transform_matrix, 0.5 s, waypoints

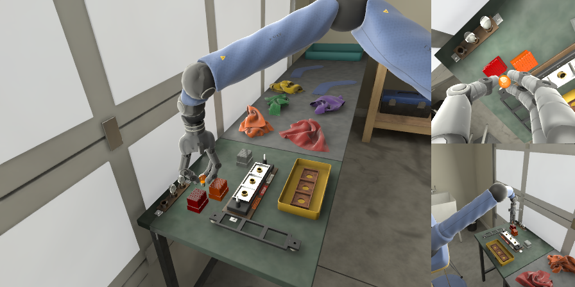R 852 -7 922, 2 -2 -100, -57 -82 0, 14, tips 0 -19 176, 15 18 178, -15 16 177. Base. Camera 373 521 1465, 52 -68 -51, -82 -57 -9
matrix: 0.819 -0.574 0.018 0.852 -0.574 -0.819 -0.015 -0.007 0.023 0.002 -1.000 0.922; gripper: 0.014; thumb: 0.000 -0.019 0.176; index: 0.015 0.018 0.178; middle: -0.015 0.016 0.177
base: 0.000 0.000 0.000

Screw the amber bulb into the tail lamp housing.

matrix: 0.944 -0.329 0.010 0.750 -0.329 -0.944 -0.011 -0.076 0.013 0.007 -1.000 0.911; gripper: 0.000; thumb: 0.000 -0.004 0.170; index: 0.015 0.004 0.173; middle: -0.015 0.007 0.174
base: 0.000 0.000 -0.001
